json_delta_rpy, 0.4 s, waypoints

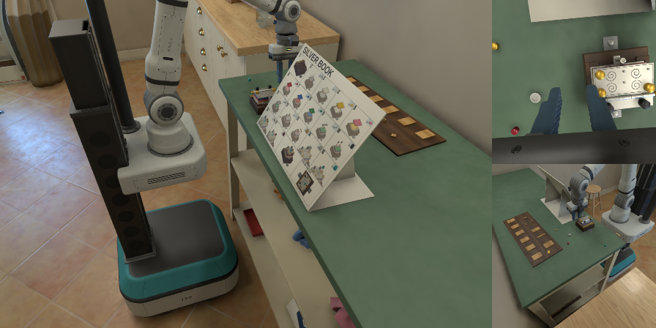R 489 -7 951, -4 -18 -98, -100 3 3, 28. Base. Camera 12 -1033 1506, 23 73 -64, 95 -31 -1

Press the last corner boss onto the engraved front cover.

{"arm": {"position": {"x": 96.4, "y": -25.2, "z": -10.4}, "rotation": {"roll": -2.9, "pitch": 1.6, "yaw": -0.4}, "grip": 0.28}, "base": {"forward": 0.1, "left": 0.0, "turn_left": 0.0}}
